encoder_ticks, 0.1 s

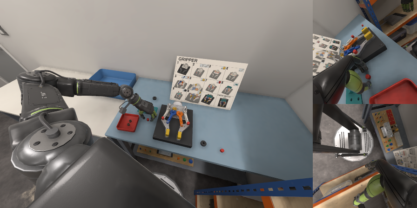R joints -63 8 -1 141 1 -80 -43, 1 -251 756, -43 -49 -76, 48 59 -65, 96, tips 15 -12 123, 21 106 124, 4 106 125, -13 107 122, -28 104 102. L joints 72 81 -100 115 105 -37 -50, 355 285 875, 0 0 -100, -39 92 0, 33, tips 15 -23 124, 24 -71 125, 7 -71 125, -10 -40 67, -22 -39 59. Torso joints 458. Base. Head 33 49. Camera 84 44 1424, 55 36 -76, 55 -84 0
1327,2135,2032,3647,2054,1134,1561,96,15,-12,123,21,106,124,4,106,125,-13,107,122,-28,104,102,2866,2972,914,3352,3247,1627,1481,33,15,-23,124,24,-71,125,7,-71,125,-10,-40,67,-22,-39,59,458,0,0,2048,2425,2607

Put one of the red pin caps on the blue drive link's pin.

1327,2135,2033,3647,2054,1134,1561,96,15,-12,123,21,106,124,4,106,125,-13,107,122,-28,104,102,2856,2967,910,3344,3248,1638,1472,31,15,-25,124,24,-69,125,7,-69,125,-10,-40,66,-21,-39,59,458,0,0,2048,2424,2606
